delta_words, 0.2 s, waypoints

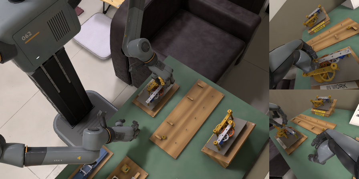R -102 1094 420, 7 74 67, 95 16 -28, 30, tips 17 23 123, 26 70 125, 6 70 125, -15 71 121. L 53 1068 598, 3 100 -2, -90 3 43, 12, tips 19 -32 123, 25 -61 123, 6 -61 123, -13 -42 57. Base. Camera 1158, -6 88 47, 100 7 0

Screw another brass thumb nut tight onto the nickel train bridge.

R right 0 tipaway 0 open 1t500500500i500500500m500499500r500500500 L right 1 ccw 20 open 1t501499499i500498500m500498500r500500500 B500500500
